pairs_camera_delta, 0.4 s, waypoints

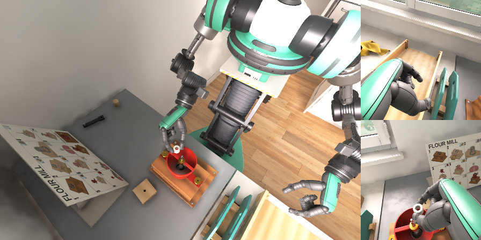R -13 91 578, 19 94 27, -94 26 -24, 7, tips 15 31 124, 16 62 125, 7 45 63, -10 43 56, -22 42 51. L 329 241 527, -74 36 56, 2 -82 57, 24, tips 15 -20 124, 15 -74 125, 6 -43 74, -10 -40 66, -22 -39 60. Base. Camera 775, 5 -57 -82

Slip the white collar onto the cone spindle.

R: position x=+21 y=+14 z=+8 rotation rx=+0.0 ry=+0.0 rz=-0.3 grip=-7 thumb thumb_x=+3 thumb_y=+16 thumb_z=-5 index index_x=+2 index_y=-15 index_z=-5 middle middle_x=+0 middle_y=-1 middle_z=+1 ring ring_x=+0 ring_y=-1 ring_z=+1 little little_x=+0 little_y=+0 little_z=+0 | L: position x=+0 y=+0 z=+0 grip=+1 thumb thumb_x=+0 thumb_y=+0 thumb_z=+0 index index_x=+0 index_y=+0 index_z=+0 middle middle_x=+0 middle_y=+0 middle_z=-1 ring ring_x=+0 ring_y=+1 ring_z=+0 little little_x=+0 little_y=+0 little_z=+0 | base forward=+0 left=+0 turn_left=+0.0
